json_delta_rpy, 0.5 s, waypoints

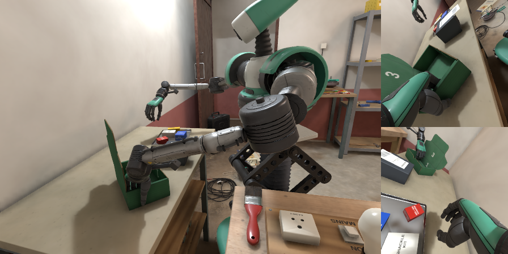R 523 -416 128, 11 13 -98, 62 77 17, 29, tips 14 25 124, 21 69 125, 4 69 125, -13 70 121, -28 72 109. L 546 212 21, 14 2 -99, -13 99 0, 5, tips 16 -36 124, 21 -57 125, 4 -54 125, -12 -51 121, -27 -53 109. Base. Camera 425 812 456, -9 -95 -31, -99 11 -6

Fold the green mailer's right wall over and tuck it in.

{"right": {"position": {"x": -0.3, "y": 0.1, "z": 0.0}, "thumb": {"thumb_x": 0.1, "thumb_y": -0.2, "thumb_z": 0.0}, "little": {"little_x": 0.1, "little_y": -0.6, "little_z": 0.0}}, "left": {"position": {"x": 0.2, "y": -2.0, "z": 0.6}, "rotation": {"roll": 0.0, "pitch": 0.1, "yaw": -2.3}, "grip": 0.08, "thumb": {"thumb_x": -0.1, "thumb_y": 2.4, "thumb_z": 0.2}, "index": {"index_x": -0.3, "index_y": -2.1, "index_z": 0.0}, "middle": {"middle_x": -0.1, "middle_y": -1.6, "middle_z": 0.0}, "ring": {"ring_x": 0.0, "ring_y": -2.5, "ring_z": 0.0}, "little": {"little_x": 0.0, "little_y": -2.6, "little_z": 0.0}}}
